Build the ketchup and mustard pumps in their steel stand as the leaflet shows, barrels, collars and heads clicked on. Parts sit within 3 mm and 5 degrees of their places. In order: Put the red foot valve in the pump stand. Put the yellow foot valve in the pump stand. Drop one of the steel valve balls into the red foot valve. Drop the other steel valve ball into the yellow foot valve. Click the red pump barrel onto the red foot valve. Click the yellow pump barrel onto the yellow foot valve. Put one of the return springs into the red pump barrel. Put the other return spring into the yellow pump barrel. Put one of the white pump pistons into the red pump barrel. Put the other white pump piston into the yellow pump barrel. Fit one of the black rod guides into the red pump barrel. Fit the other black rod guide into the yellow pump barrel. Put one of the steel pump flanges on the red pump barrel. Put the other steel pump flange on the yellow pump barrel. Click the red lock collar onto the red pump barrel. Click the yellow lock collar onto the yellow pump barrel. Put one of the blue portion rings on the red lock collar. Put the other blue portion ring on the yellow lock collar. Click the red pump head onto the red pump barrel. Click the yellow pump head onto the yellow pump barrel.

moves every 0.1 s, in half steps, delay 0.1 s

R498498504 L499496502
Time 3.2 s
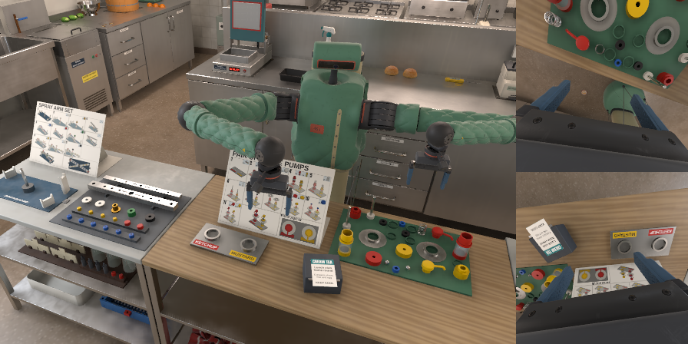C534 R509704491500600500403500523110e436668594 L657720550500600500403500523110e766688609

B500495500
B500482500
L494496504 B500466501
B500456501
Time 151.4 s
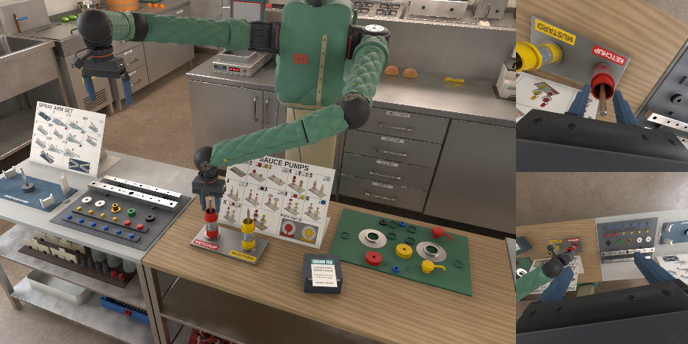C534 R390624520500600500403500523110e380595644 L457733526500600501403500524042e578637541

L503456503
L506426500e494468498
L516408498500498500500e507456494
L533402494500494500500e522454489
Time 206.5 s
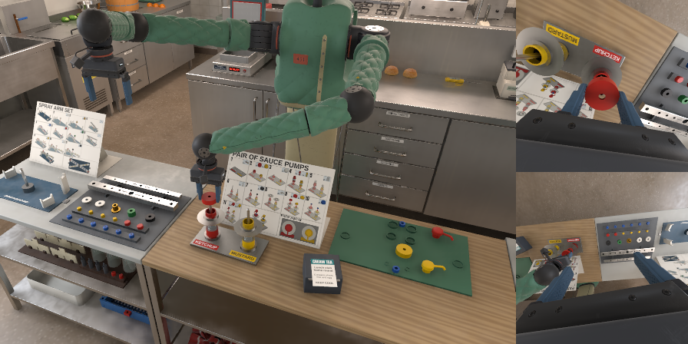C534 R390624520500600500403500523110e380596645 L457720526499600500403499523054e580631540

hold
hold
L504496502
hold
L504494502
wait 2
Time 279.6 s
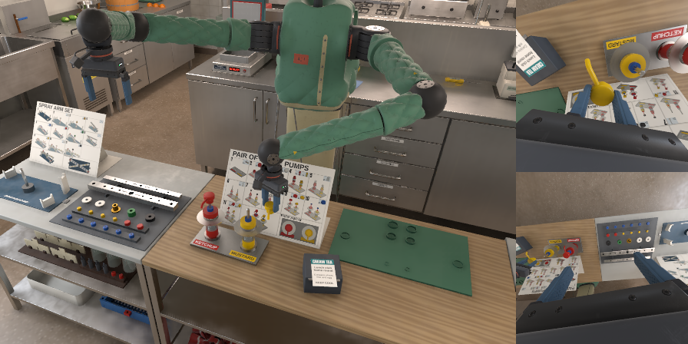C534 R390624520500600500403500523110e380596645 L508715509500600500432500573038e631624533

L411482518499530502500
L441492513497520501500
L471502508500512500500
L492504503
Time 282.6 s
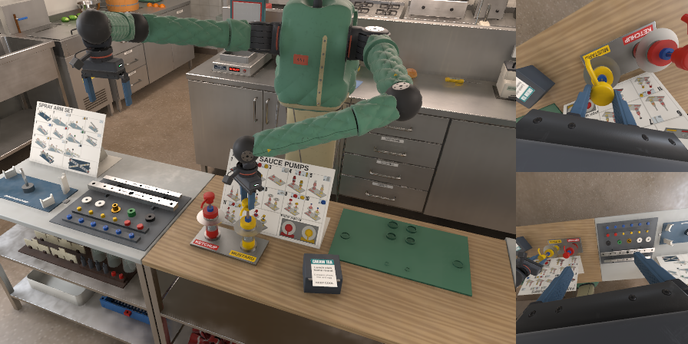C534 R390624520500600500403500523110e380596644 L491713512500600500447500585038e613625533

hold
L502490501
hold
hold
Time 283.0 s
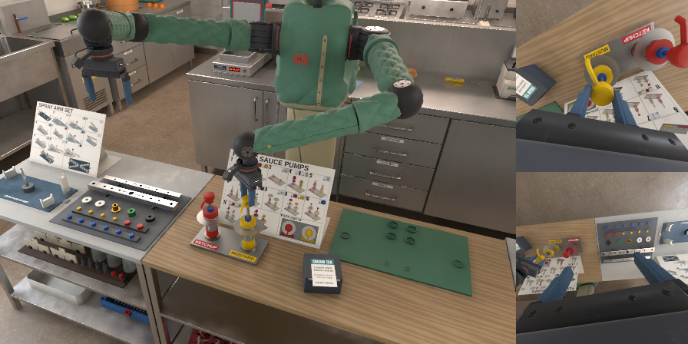C534 R390624520500600500403500523110e380596645 L491711512500600500447500585038e613624533

hold
hold
L501512503
L501528503
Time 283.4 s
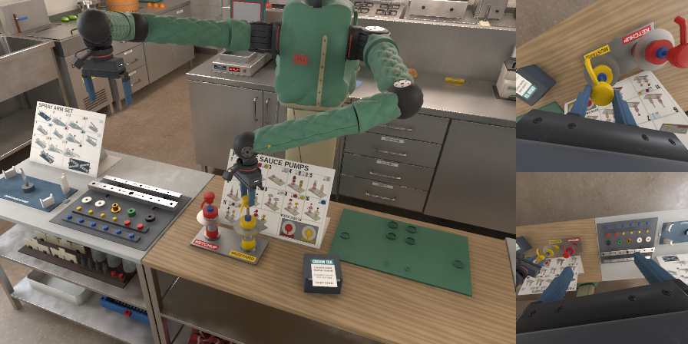C534 R390624520500600500403500523110e380596645 L491711512500600500447500585038e613624533

L501536503e477528504
L502528501500502500514
L504516502
hold
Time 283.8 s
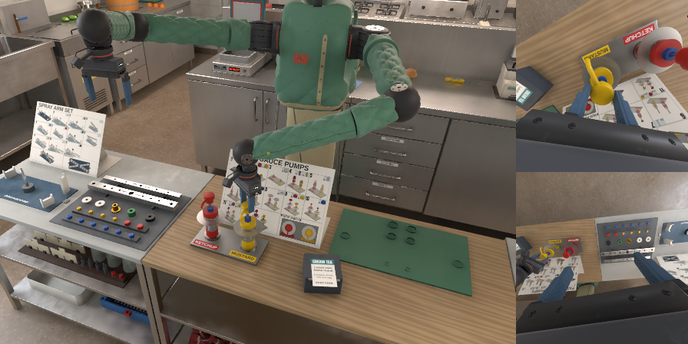C534 R390624520500600500403500523110e380596645 L491718512500600500448500586051e612627533

hold
hold
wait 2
L504484502
L507466505
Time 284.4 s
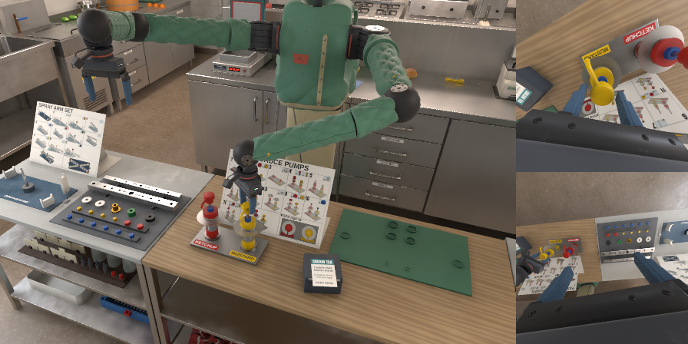C534 R390624520500600500403500523110e380596645 L491718512500600500448500586052e612627533

L520444510
L536434517500500500540e527470498
L555430524500500500540
L566434529500500500540
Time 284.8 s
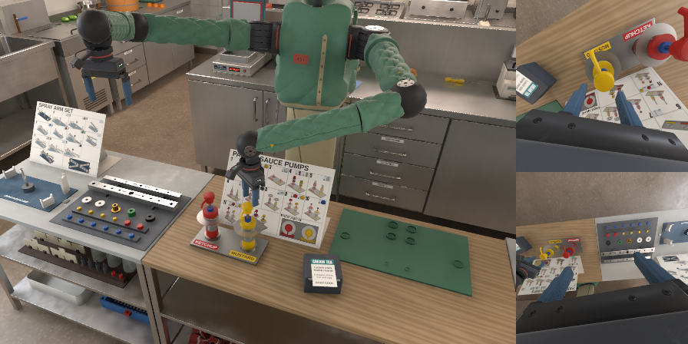C534 R390624520500600500403500523110e380596645 L495709514500600500448500586052e617622533

L576440535500500500540
L578444536500500500532
L571458533e556480505
L560468527e545486505
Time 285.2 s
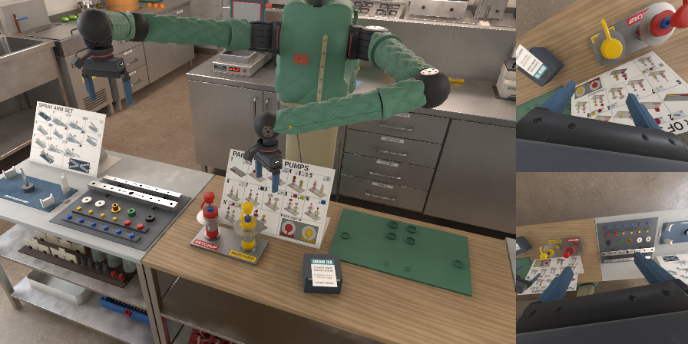C534 R390624520500600500403500523110e380596645 L509697520500600499448500586100e633614533

L542484519e524494503
L523498512e506510500
L510504506e496514498
L506500502e490510498
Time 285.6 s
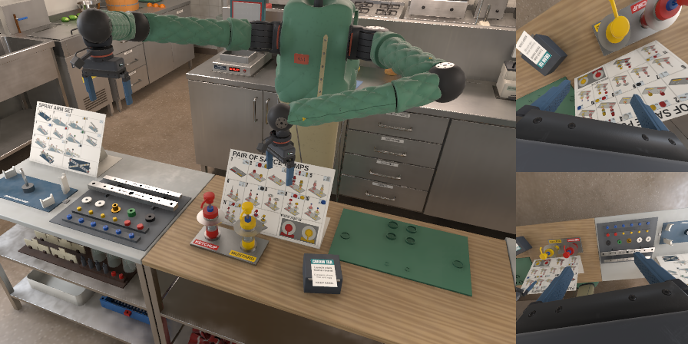C534 R390624520500600500403500523110e380596645 L518693524500600500448500586109e642611535

hold
hold
hold
hold
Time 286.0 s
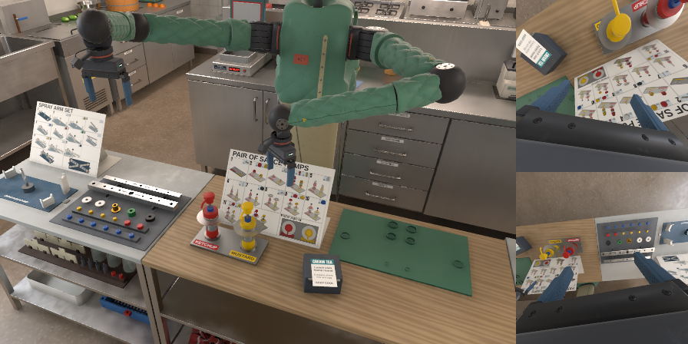C534 R390624520500600500403500523110e380596644 L519694524500600500448500586109e642611535

hold
hold
hold
hold
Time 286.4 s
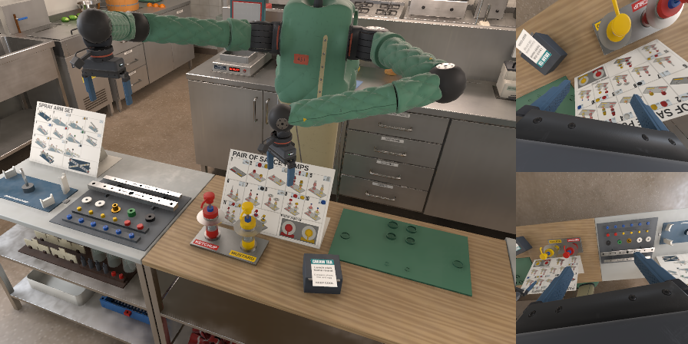C534 R390624520500600500403500523110e380596645 L519694524500600500448500586109e642611535

hold
hold
hold
hold
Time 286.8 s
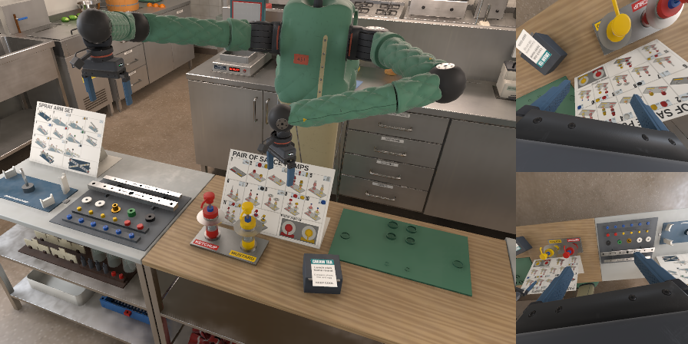C534 R390624520500600500403500523110e380596645 L519694524500600500448500586109e642611535

done
